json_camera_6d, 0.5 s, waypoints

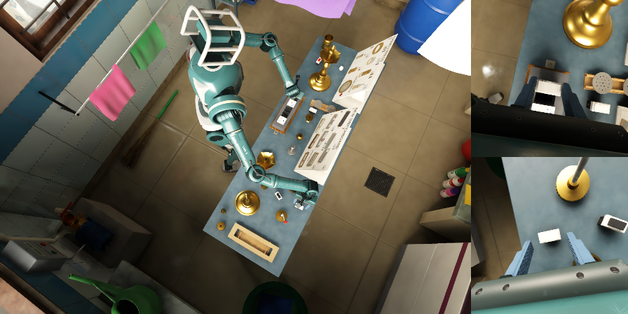R 367 264 1581, -7 53 84, -89 -42 19, 61. L 386 -400 1778, 31 -15 94, 86 47 -21, 44. Base. Camera 2437, -6 -31 -95
{"right": {"position": [0.367, 0.264, 1.581], "rotation": [-0.455, 0.737, -0.500, -0.888, -0.419, 0.190], "gripper": 0.061}, "left": {"position": [0.386, -0.400, 1.778], "rotation": [0.408, -0.872, -0.270, 0.859, 0.467, -0.209], "gripper": 0.044}, "base": [0.000, 0.000, 0.000]}

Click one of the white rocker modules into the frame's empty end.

{"right": {"position": [0.367, 0.264, 1.581], "rotation": [-0.455, 0.737, -0.500, -0.888, -0.419, 0.190], "gripper": 0.061}, "left": {"position": [0.388, -0.391, 1.806], "rotation": [0.408, -0.872, -0.271, 0.859, 0.467, -0.210], "gripper": 0.038}, "base": [0.000, 0.000, 0.000]}
